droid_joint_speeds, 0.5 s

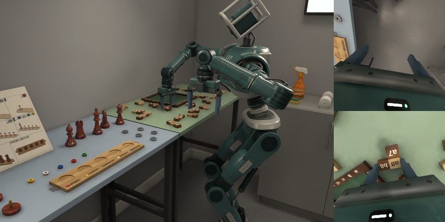R joints 100 42 -119 104 -88 67 -73, 446 -198 826, 0 0 -100, 74 67 -1, 58. L joints 117 102 -92 125 -80 113 -95, 266 439 1013, 0 1 -100, -86 50 0, 110. Torso joints 346. Base. Camera 353 1590 1373, 5 -95 -31, -100 -6 2

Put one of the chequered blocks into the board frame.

[0.12, 0.17, 0.03, -0.30, 0.19, 0.16, -0.71, 0.57, 0.00, 0.00, 0.00, 0.00, 0.00, -0.01, 0.00, 0.00, 0.002, 0.000, 0.000, 0.000]
